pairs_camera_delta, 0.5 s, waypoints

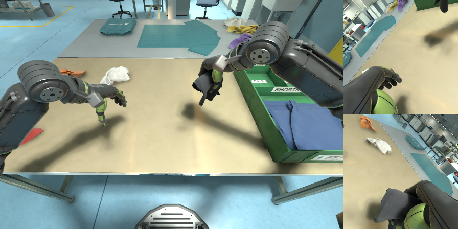R 125 -99 506, -4 59 80, -50 -71 50, 17, tips 15 30 125, 21 62 125, 4 62 125, -13 58 122, -27 59 109. L -197 -7 494, 0 65 76, -41 69 -59, 80, tips 15 1 124, 20 -94 125, 4 -94 125, -13 -95 122, -27 -95 107. Base. Head 0 50. Camera 1333, 0 -64 -77

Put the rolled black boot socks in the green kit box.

R: position x=+0 y=+0 z=+0 grip=-3 thumb thumb_x=+0 thumb_y=+2 thumb_z=+0 index index_x=+0 index_y=-1 index_z=+0 middle middle_x=+0 middle_y=+0 middle_z=+0 ring ring_x=+0 ring_y=-2 ring_z=+0 little little_x=+0 little_y=+0 little_z=+0 | L: position x=+0 y=+0 z=+0 rotation rx=+0.0 ry=+0.0 rz=+0.0 grip=-1 thumb thumb_x=+0 thumb_y=-1 thumb_z=+0 index index_x=+0 index_y=+0 index_z=+0 middle middle_x=+0 middle_y=+0 middle_z=+0 ring ring_x=+0 ring_y=+0 ring_z=+0 little little_x=+0 little_y=-1 little_z=+0 | base forward=+0 left=-8 turn_left=+0.1
